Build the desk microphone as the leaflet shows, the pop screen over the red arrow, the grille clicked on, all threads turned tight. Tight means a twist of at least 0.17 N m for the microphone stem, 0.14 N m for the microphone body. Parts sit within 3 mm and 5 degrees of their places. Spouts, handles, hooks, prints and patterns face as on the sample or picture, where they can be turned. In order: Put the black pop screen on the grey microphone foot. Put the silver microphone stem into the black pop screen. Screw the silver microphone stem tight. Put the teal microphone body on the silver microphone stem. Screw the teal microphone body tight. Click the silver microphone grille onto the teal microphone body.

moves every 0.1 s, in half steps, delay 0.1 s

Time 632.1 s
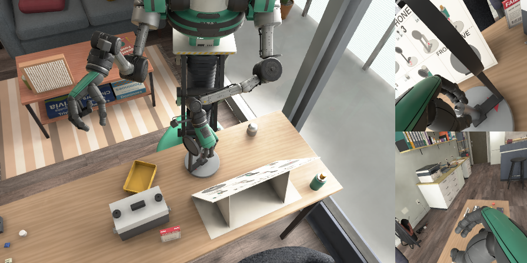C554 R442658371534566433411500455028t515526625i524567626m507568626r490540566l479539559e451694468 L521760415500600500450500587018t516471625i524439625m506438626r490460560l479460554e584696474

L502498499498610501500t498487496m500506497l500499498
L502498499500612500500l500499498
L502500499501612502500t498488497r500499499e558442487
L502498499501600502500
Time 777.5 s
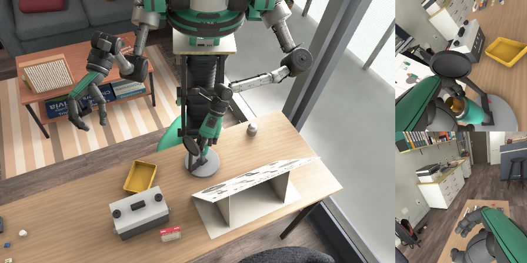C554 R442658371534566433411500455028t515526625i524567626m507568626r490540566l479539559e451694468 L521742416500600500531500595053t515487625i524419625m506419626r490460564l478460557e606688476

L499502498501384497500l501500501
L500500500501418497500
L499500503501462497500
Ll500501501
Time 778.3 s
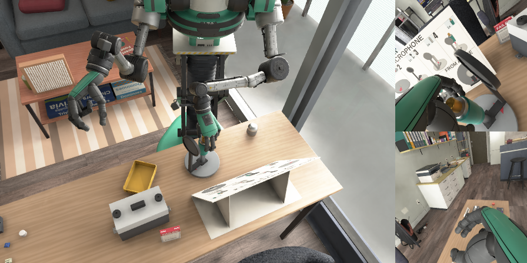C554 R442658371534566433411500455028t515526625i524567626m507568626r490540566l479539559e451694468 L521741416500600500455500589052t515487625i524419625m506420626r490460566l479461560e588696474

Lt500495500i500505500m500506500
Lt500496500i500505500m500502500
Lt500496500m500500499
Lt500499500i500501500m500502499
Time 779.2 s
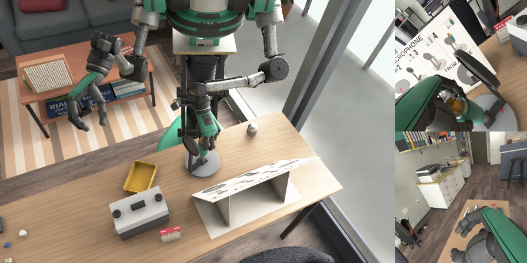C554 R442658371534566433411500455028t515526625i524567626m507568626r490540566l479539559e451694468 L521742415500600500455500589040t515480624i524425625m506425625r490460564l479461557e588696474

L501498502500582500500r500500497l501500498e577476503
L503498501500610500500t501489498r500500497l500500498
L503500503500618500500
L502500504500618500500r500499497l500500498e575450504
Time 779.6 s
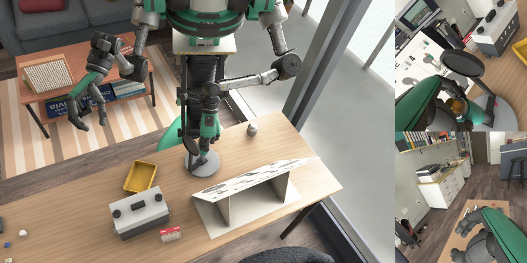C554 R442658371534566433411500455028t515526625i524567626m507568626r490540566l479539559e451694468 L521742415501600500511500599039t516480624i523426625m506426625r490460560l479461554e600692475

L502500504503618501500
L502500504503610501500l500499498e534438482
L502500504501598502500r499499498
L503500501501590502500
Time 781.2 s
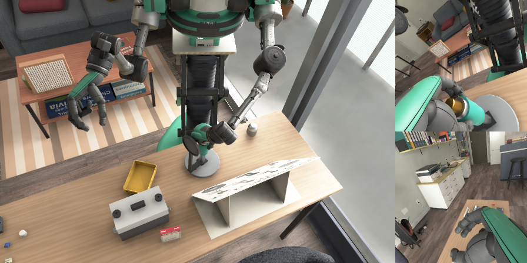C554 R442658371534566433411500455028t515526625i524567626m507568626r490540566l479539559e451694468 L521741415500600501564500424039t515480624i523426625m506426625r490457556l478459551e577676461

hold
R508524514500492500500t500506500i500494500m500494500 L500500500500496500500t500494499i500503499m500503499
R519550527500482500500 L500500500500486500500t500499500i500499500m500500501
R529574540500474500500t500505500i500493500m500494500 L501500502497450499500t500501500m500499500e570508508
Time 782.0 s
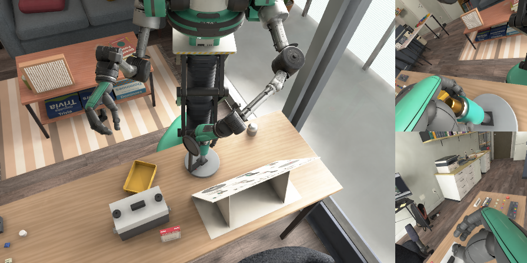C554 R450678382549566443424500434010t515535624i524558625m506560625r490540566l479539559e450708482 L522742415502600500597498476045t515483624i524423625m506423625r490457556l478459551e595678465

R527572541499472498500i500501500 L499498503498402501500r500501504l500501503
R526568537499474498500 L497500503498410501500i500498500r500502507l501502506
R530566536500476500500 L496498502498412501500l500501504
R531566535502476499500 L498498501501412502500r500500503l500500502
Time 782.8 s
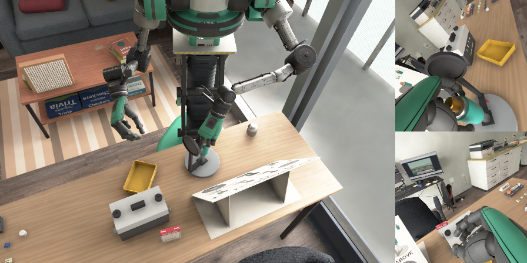C554 R463707400567565465454500411011t515534625i524559625m506559626r490540566l479539559e447719510 L521742416500600500545500589053t515487624i524419625m506419625r490459565l478461558e610682474

R545586542500468500500 L499500498499382498500m500501500l501500501
R547586541500468500500 L499500498501382497500e396538488
R548588539499468498500 L498502501501382497500l500500501
R550588538499468498500 L498502501501382497500
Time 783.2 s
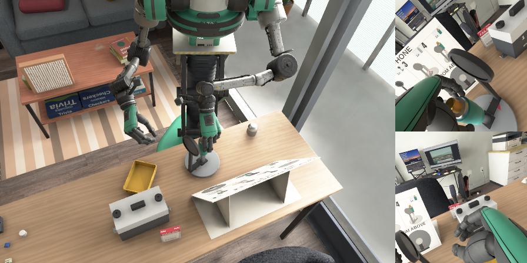C554 R473725409573565481475500403011t515534625i524559625m506559626r490540566l479539559e446720522 L521741415499600500466500594053t515487624i524419625m506419626r490459566l479461559e595691473

R551586535502468499500 L499502503501406497500
R555584534502468499500 L500502504503450497500e446502496
R560584530500468500500
R564586526500468500500 L503500501502498499500
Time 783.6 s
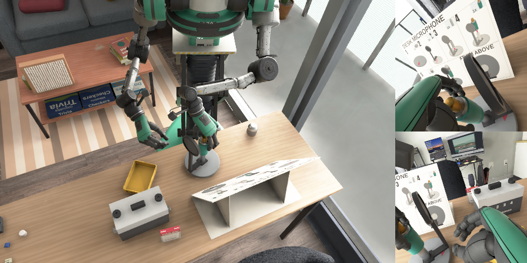C554 R484743417577564498497500400011t515534625i524559625m506559626r490540566l479539559e445720526 L520742415500600499423500564053t515487624i524419625m506419626r490459566l479461560e577695472

R566580519500468500500
R565576512500470500500
R558566505500478500500
R548552500500486500500
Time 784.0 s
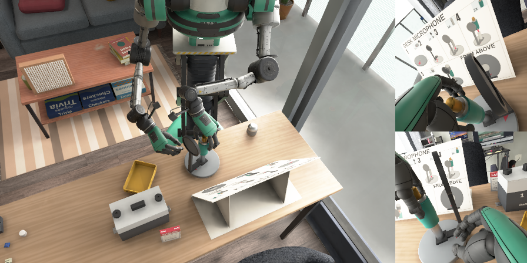C554 R497759422575564515519500402011t515534625i524559625m506559626r490540566l479539559e447721522 L521742416500600500423500564053t515487624i524419625m506419626r490459566l479461560e577695472

R532532498
hold
R502502499
hold
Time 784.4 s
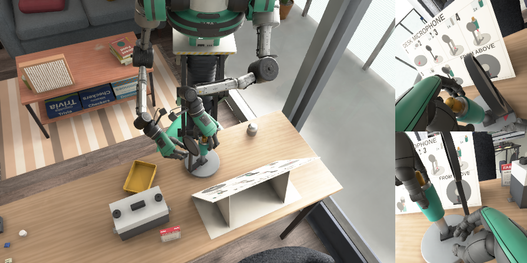C554 R503765422575564518524500403011t515534625i524559625m506559626r490540566l479539559e451721518 L521742416500600500423500564053t515487624i524419625m506419626r490459566l479461560e577695472

hold
hold
hold
R500498500
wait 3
Lt500495500i500505500m500505500
hold
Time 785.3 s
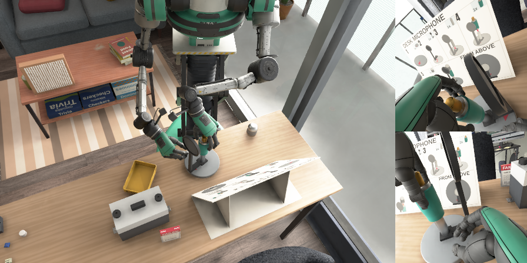C554 R503765421575564518523500403011t515534625i524559625m506559626r490540566l479539559e451721518 L521742416500600500423500564052t515487624i524419625m506420626r490459566l479461560e577695472

Lt500495500i500505500m500505500
Lt500496500i500505500m500505500
Lt500496500i499500500m500500499
Lt500501500i500499500
Lt501488498i499507499m500507498r500500498l500500499
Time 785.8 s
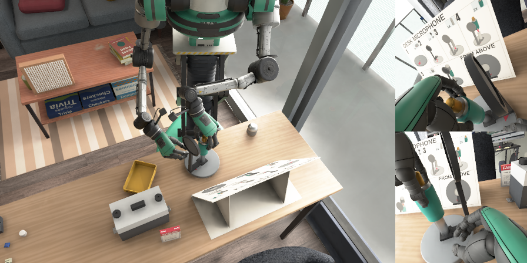C554 R503765421575564518523500403011t515534625i524559625m506559626r490540566l479539559e451721518 L521742415500600500423500564042t515481624i524424626m506424625r490459566l479461560e577695472

Lt502476494i499515497m499514496r500500497l500500497
Lt503466489i498519496m499519495r500500497l501500497
Lr500500497
R503506503 L500500500500522500500t503466488i498519495m500518494r500500497l501499498
R510520509 L500502500500560500500r500500497l500500498
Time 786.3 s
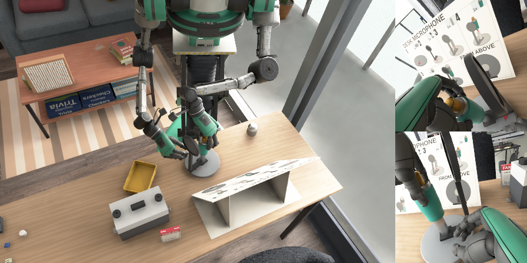C554 R503765421575564518523500403011t515534625i524559625m506559626r490540566l479539559e451721518 L521742415500600500423500564038t515479624i524426625m506426625r490459563l479461557e577695472

R517530515e498498505 L502502499498592501500r500500497l500500498
R517530515e486496503 L503504501498604501500r500500497l500500498
R511526511e486496502 L503504501500606500500
R507522508e494500502 L502504499500606500500i498518496r500499497l500499498
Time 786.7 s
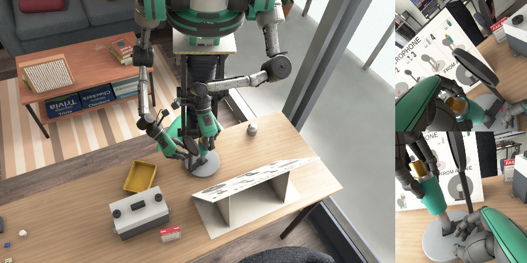C554 R505770424575564518523500403011t515534625i524559625m506559626r490540566l479539559e450721519 L521742416501600500467501595038t515479624i524426625m506426625r490460559l479460554e592692473

R504516505 L502504499501606502500
R503510501 L503504501501606502500e569454504
R500508500 L503504501501596502500r499499499l500499499
Rm500501500 L500504500501578502500
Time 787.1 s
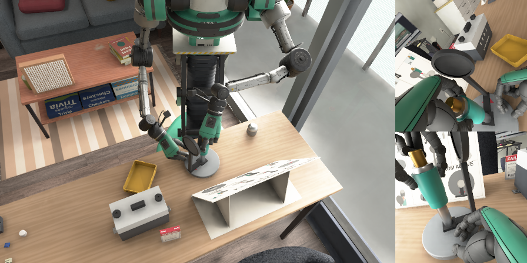C554 R507773425575564518523500403010t515534625i524559625m507558625r490540566l479539559e449721519 L522742415501600500540500592037t517478624i524425625m506426625r490459557l478459552e608685474

L499504503501564502500t499467489i498520495r500499499
Rm499503501 L499504503500560500500
L499504503502560499500t497468489r500499499
L500504504502560499500
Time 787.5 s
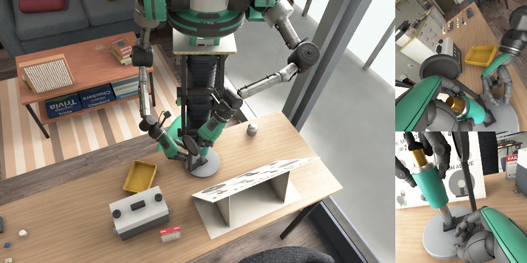C554 R507773425575564518524500403010t515534625i524559625m507558624r490540566l479539559e450721519 L522742415500600499578500563037t520478624i523425625m505427625r490458556l478458551e612678473

Rm499504502 L498504505503548501500t493468489
hold
Rm499505503 Lt490468489
hold
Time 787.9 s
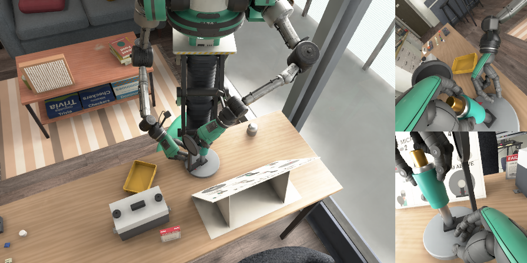C554 R507773425575564518524500403010t515534625i524559625m506557624r490540566l479539559e450721519 L522742414500600499592500538036t522478624i523425625m505428625r490457556l478458551e610676471

Rm500506503
L500502504502506499500t493483496i500511498m501508498
Lt501500500i500500501m500501500
Rm500507503 Lt500501500i500499500m500499500
L500502504t500501500i500499500m500499500
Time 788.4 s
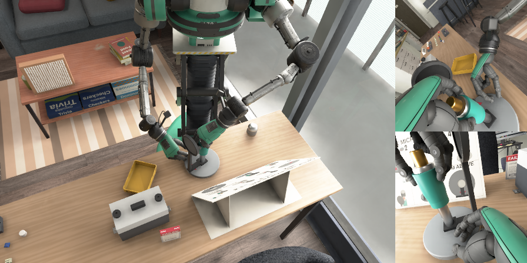C554 R507773425575564518524500403010t515534625i524559625m506558624r490540566l479539559e450721519 L522742414500600500593500537038t522479624i523424626m504427625r490457556l478458551e610676471

Rm500507503 L500500504t500502500i500498500m500499500
Rm500507503 Lt500502500i500498500m500499500
L500500500500500500500t497510500i500492499m501492499r500501504l501502502
Rm500508504 Lt495513500i500489499m502486499l501503503
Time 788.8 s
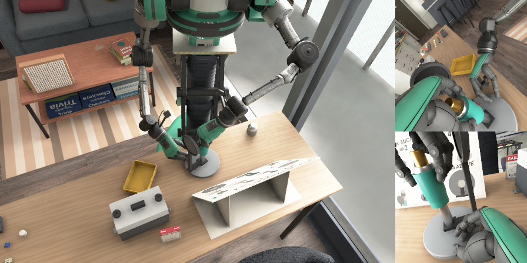C554 R507773425575564518524500403010t515534625i524559625m506558625r490540566l479539559e450721519 L522742415500600500593500536043t523481624i523421626m504423625r490457556l478458551e610676471

R490496497 L500486500t494511500i501492500m502488500r500502507l500502505
R475474493 L500464500i501498500m501496500
R461452490m499506502 L499444498r500500503l500500503e510472494
R458440491m500497498 L501438502502500499500t499501500r500500502e510468494
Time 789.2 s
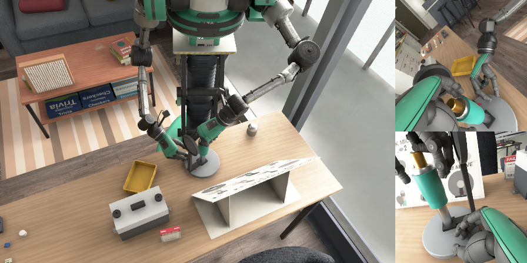C554 R505771425575564518523500403013t515534625i524559625m506565628r490540566l479539559e448721519 L522739415500600500593500536067t517493624i523411625m506410625r490459562l478461556e611675471

R451446502m500494497 L508436514507498501500t499500500r500500502l501500502e518472501
R444458516498500501500 L520436529515494505500e531476511
R430466529499500503500 L538446536520492507500r500500502l501500502
R414464533 L556464538523492508500l500500501
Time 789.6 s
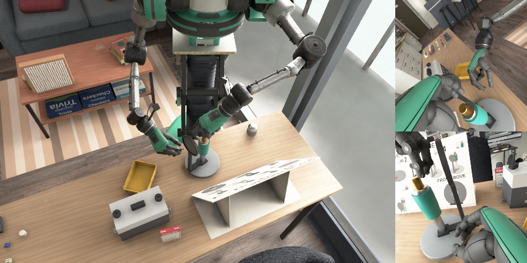C554 R494760424574565517523500403011t515534625i524559625m506561626r490540566l479539559e441718522 L523726418498600504593500538067t516494624i524413625m506412625r490459565l479461558e615669471

R401458532499500503500 L574490535524492512500l500500501
R398458531499498503500 L589520529527492513500
R400456530500498504500 L597544526529490512500
R402454529 L597556526529490514500
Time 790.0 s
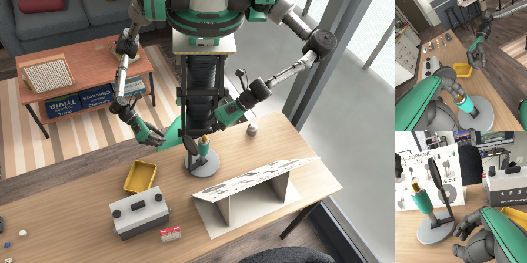C554 R475753431573566516523499403011t515534625i524559625m506560626r490540566l479539559e431714529 L537723426490597520590500543067t515494624i524413625m506412625r490459566l479461560e626669481

R401454532501500502500 L595562526529488514500e534514551
R401452534501500502500 L592564530529488514500e528512547
R406450534500500504500 L590564535529490514500e522516543
R410452532 L587564540528490517500e519518542
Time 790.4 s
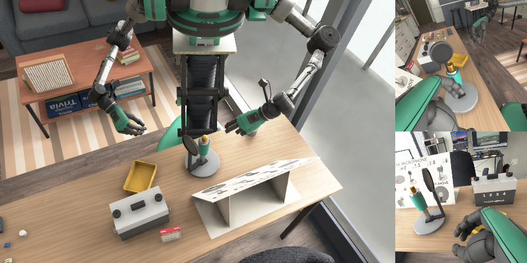C554 R454743437571568516522500403011t515534625i524559625m506560626r490540566l479539559e423708535 L556734432478590538586500551067t515494624i524413625m506412625r490459566l479461560e634672492

R423456527 L586562543526490517500
R439464520 L585562545526490517500
R462478513501498502500 L580562549526490517500
R481490506 L576560553526490517500
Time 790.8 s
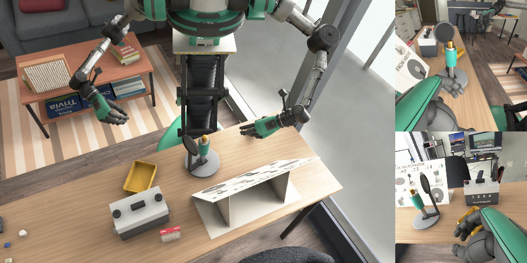C554 R438734442570569516522500403011t515534625i524559625m506560626r490540566l479539559e417703539 L573747442464578551582500557067t515494624i524413625m506412625r490459566l479461560e637676500

R496498502500500500500 L563554550520490513500
L544546540515494509500
L524532527
L507514512503500501500
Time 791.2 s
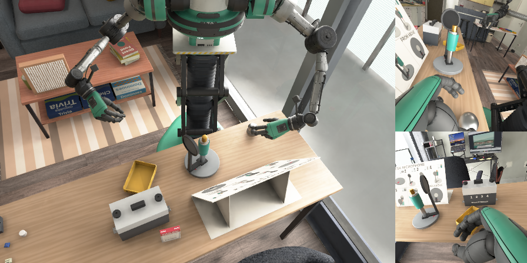C554 R436733443570570516522500403011t515534625i524559625m506560626r490540566l479539559e417702539 L586758453453566559578500562066t515494624i524413625m506412625r490459566l479461560e637681505

hold
hold
hold
L500500500
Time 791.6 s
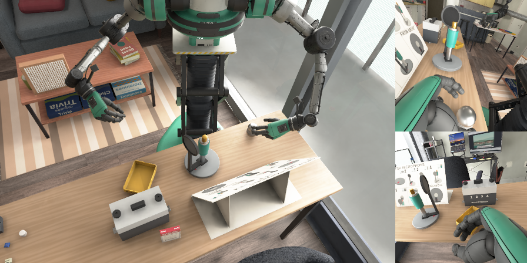C554 R436733443570570516522500403011t515534625i524559625m506560626r490540566l479539559e417702539 L586760454452565560578500562066t515494624i524413625m506412625r490459566l479461560e637682505

L500504500t500497500i500503500m501503500
L494520502t500494500m501502500
L490540506t500483499i499508500m500507500r500500498l500499498
L487552510t500496500i500502500m500502500r500501500l501500500e480526487
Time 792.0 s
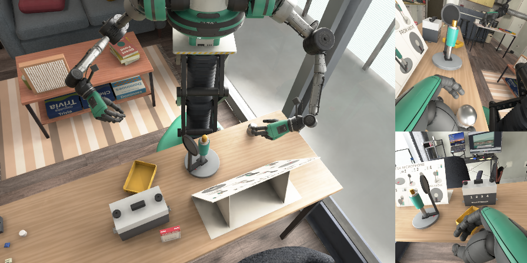C554 R436733443570570516522500403011t515534625i524559625m506560626r490540566l479539559e417702539 L586762454453565560578500562060t515490624i524415625m507414625r490459566l479461560e636682505

L487554512t500504500i500499500l500500501e478526487
L487548512r500500501l500500501e479524491
L490540513e483522496
L494522507e490512497
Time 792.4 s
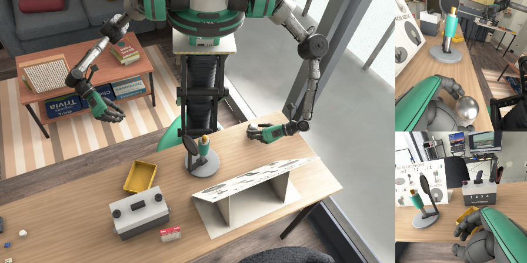C554 R436733443570570516522500403011t515534625i524559625m506560626r490540566l479539559e417702539 L583773457453564560578500562058t515490624i523416625m506416625r490460566l479461560e632688503

L497508503e497504499
hold
hold
hold
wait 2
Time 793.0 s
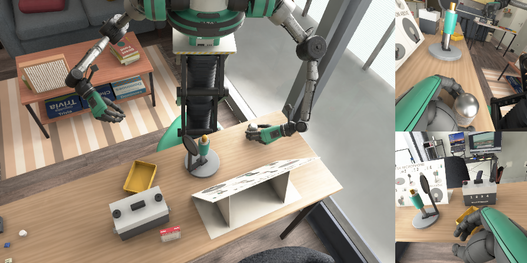C554 R436733443570570516522500403011t515534625i524559625m506560626r490540566l479539559e417702539 L583775457453565560578500562059t515490624i523416625m506416625r490460566l479461560e630689502

L500498500
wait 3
Lt500493500i500505500m500505500
hold
Li500505500m500505500
Lt500496500i500505500m500505500
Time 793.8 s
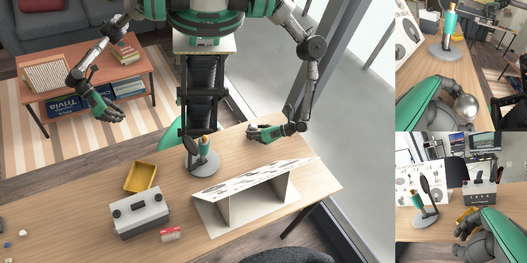C554 R436733443570570516522500403011t515534625i524559625m506560626r490540566l479539559e417702539 L583774457453565560578500562049t515485624i523420625m506420625r490460566l479461560e630689502

Lt500497500i500505500
Lt500497500i500505500m500504500
Lt500501500i500499500m500504500
Lt499500500i500501500m500499500
Lt500487498i500506499m500504499r500500498l500500499
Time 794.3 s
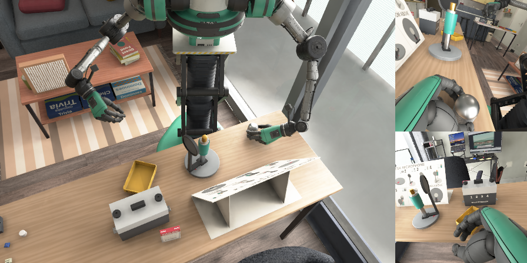C554 R436733443570570516522500403011t515534625i524559625m506560626r490540566l479539559e417702539 L583774457453565560578500562044t515484624i524424626m506425625r490460566l479461560e630689502

Lt502475495i499512498m500509497r500500497l501500497
Lt503468491i498516496m499515495r500500497
Lt503470492r500500497l501499497
Lt503470491i499518496m499516495r500500497
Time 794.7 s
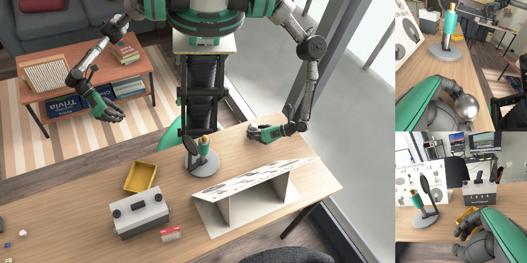C554 R436733443570570516522500403011t515534625i524559625m506560626r490540566l479539559e417702539 L583774457453565560578500562041t515481624i524424625m507425625r490460564l479461557e630689502

Lr500500497l500500498
Li499517497r500500497l500500498
hold
Lr500499497l500499498
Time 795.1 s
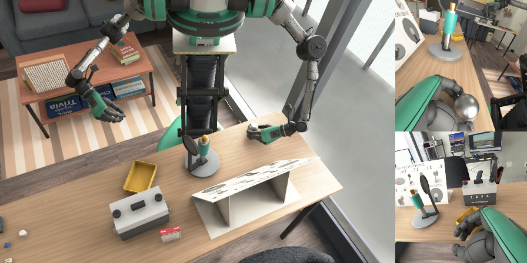C554 R436733443570570516522500403011t515534625i524559625m506560626r490540566l479539559e417702539 L583774457453565560578500562040t515481624i524425625m506426625r490460560l479460554e630689502

L500486500
L500462500
L498444496i498517496r499499499l500499498
L494438490500498500500
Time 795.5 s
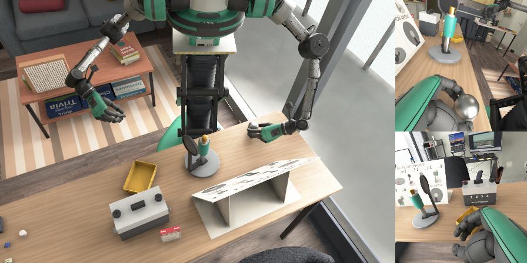C554 R436733443570570516523500403011t515534625i524559625m506560626r490540566l479539559e417702539 L583770457453565560578500562040t515481624i524425626m506426625r490459557l479459552e632687503

L481436475501496502500
L465432456501494502500m500515496r500499499
L451430442500492500500
L441432435500490500500e498482473
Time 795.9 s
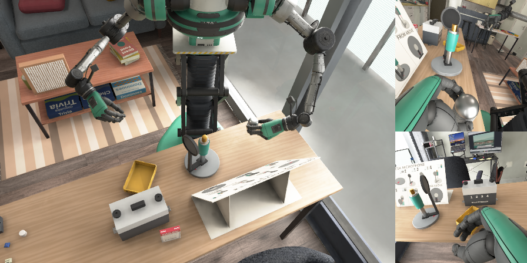C554 R436733443570570516522500403011t515534625i524559625m506560626r490540566l479539559e417702539 L578757451450564558576500565040t515481624i524425625m506426625r490458556l478458551e636682505

L439434434500490500500
L438436437500490500500
L436438438500490500500
L434440438500490500500
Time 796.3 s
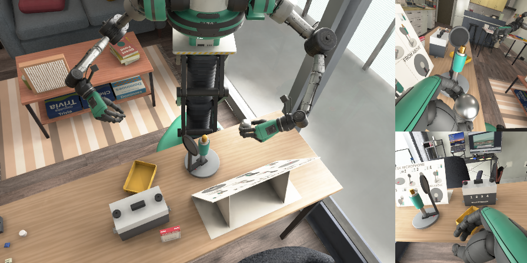C554 R436733443570570516523500403011t515534625i524559625m506560626r490540566l479539559e417702539 L565743437447565555571500570040t515481624i524425625m507426625r490458556l478458551e635679498

L431440437500490500500
L430440438500490500500
L430444438500488500500e470488454
L428446439500488500500e468486453
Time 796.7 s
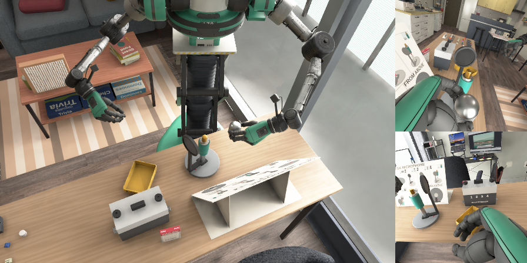C554 R436733443570570516523500403011t515534625i524559625m506560626r490540566l479539559e417702539 L551731424443564551567500575040t515481624i524425625m507426625r490458556l478458551e630678490

L427448441500490500500e463486452
L426452446500490500500e460488454
L433460456498492501500
L443476471498494501500
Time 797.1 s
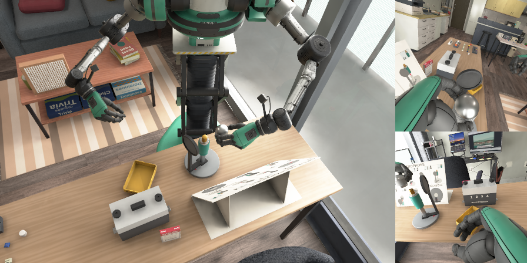C554 R436733443570570516523500403011t515534625i524559625m506560626r490540566l479539559e417702539 L536721411439564547561499579040t515481624i524425625m507426625r490458556l478458551e623676480

L462490485
hold
R500498500
hold
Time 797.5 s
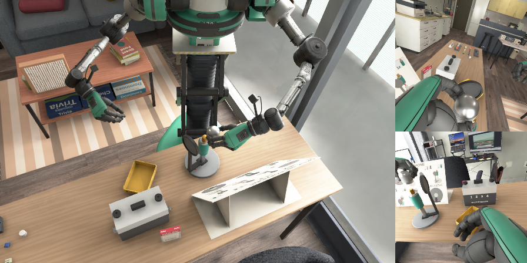C554 R436733443570570516522500403011t515534625i524559625m506560626r490540566l479539559e417702539 L529719408439564545560500580040t515481624i524425625m507426625r490458556l478458551e618675476

L500500500
L490504508
L472512522
L464526530
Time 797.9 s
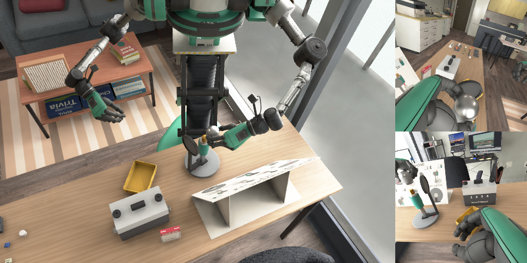C554 R436733443570570516522500403011t515534625i524559625m506560626r490540566l479539559e417702539 L528719409438564545559500580040t515481624i524425625m507426625r490458556l478458551e618675476

L469540525
L481546516
L492544507t504469491
L500534500
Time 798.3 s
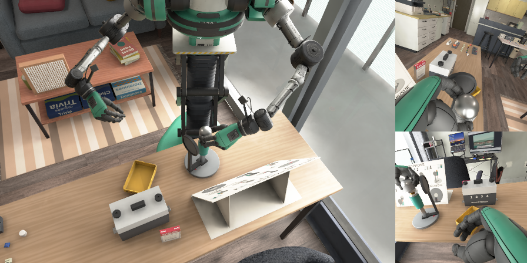C554 R436733443570570516522500403011t515534625i524559625m506560626r490540566l479539559e417702539 L523728414439564546560500580040t515481624i524425625m507426625r490458556l478458551e616679477

L500526500e493506499
L500518500
hold
hold
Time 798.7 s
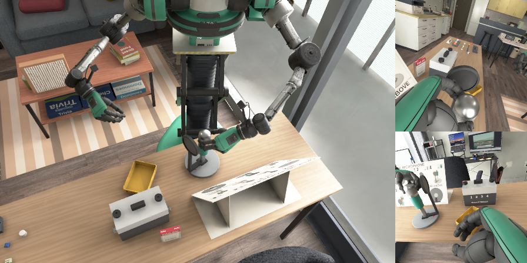C554 R436733443570570516523500403011t515534625i524559625m506560626r490540566l479539559e417702539 L523732414438564545560501580040t516481624i524425625m507426625r490458556l478458551e615681477

hold
Lt503463488i498520495m499518494
L501508502t506449476i497529491m498526489
L501514502t506447474i497530490m498527488
L503518501t506445472i496532489m499529488r500499500
L503522501
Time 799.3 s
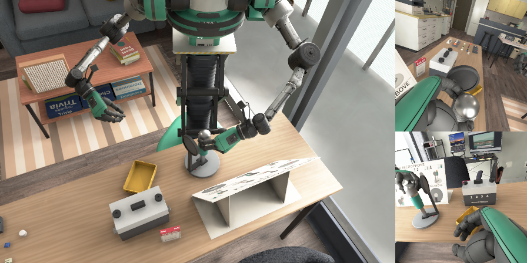C554 R436733443570570516522500403011t515534625i524559625m506560626r490540566l479539559e417702539 L523732414438564545559501580040t517480624i524425625m506427625r490458556l478458551e614682477

L502526504
L502528504
L500530504
L500534506
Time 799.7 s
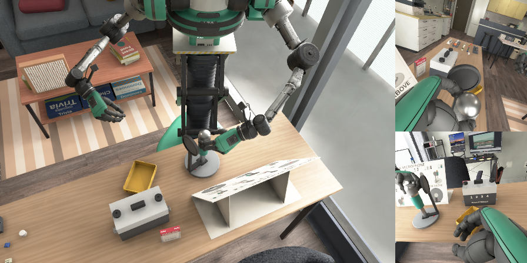C554 R436733443570570516523500403011t515534625i524559625m506560626r490540566l479539559e417702539 L523733413438564545559502581039t521480624i523426625m511427624r490457556l478458551e614682477

L500536506
L500540506
L498502496500500500500
hold
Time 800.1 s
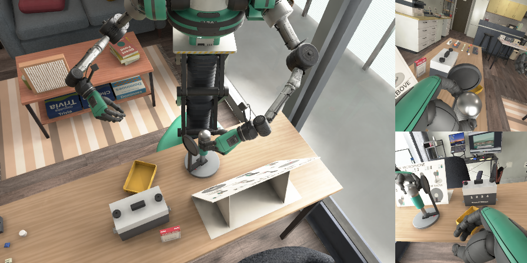C554 R436733443570570516523499403011t515534625i524559625m506560626r490540566l479539559e417702539 L523734413437564544559503580039t523480624i523426625m511427624r490457556l478458551e613683477

hold
Lt501444471i498530490m495526489
hold
hold
